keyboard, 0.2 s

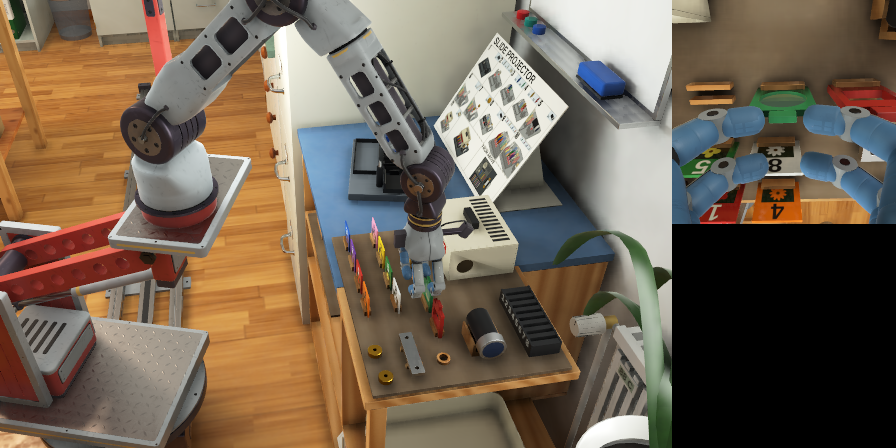R 150 860 931, 1 100 0, 17 0 -99, 24, tips 18 -19 130, 18 20 130, -18 19 131, -18 -19 130. Base. Camera 924, -1 61 79, 100 1 0

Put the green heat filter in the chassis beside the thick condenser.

> x9 thumb 0 1 0 index 0 -2 0 middle 0 -2 0 ring 0 2 0
